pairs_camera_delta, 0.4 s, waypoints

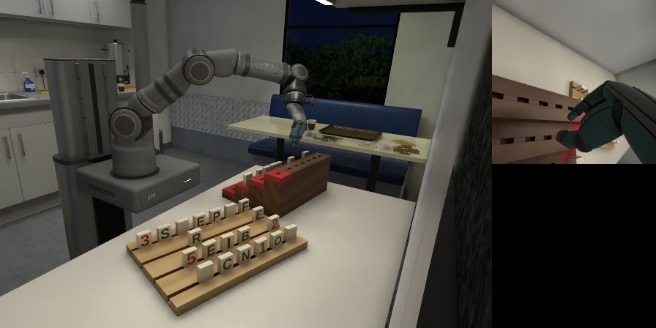R 145 -67 964, -23 93 30, 16 34 -93, 10, tips 12 23 104, 12 56 106, 6 36 62. Base. Camera 1274, 4 -95 -32

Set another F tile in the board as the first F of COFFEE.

position x=-70 y=+6 z=-53 rotation rx=-1.7 ry=+41.5 rz=+14.9 grip=+1 thumb thumb_x=+0 thumb_y=+0 thumb_z=+0 index index_x=+0 index_y=+0 index_z=+0 middle middle_x=+0 middle_y=+0 middle_z=+0 | base forward=+0 left=+0 turn_left=+0.0
